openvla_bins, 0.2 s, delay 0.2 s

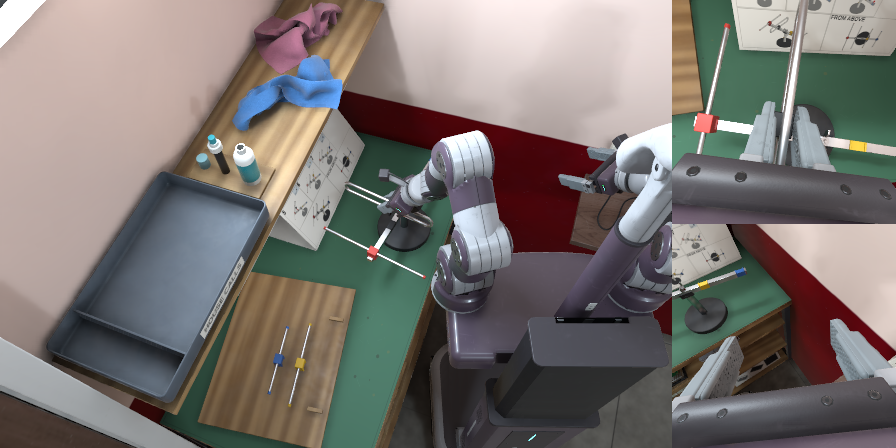R 589 -139 1352, -44 -25 86, 74 -64 19, 94. L 133 -52 1468, -41 18 89, 52 -76 39, 21. Base. Camera 1475, -9 -51 -86

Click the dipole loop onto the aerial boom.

128 128 128 128 128 128 255 142 143 132 128 128 128 0 128 128 128
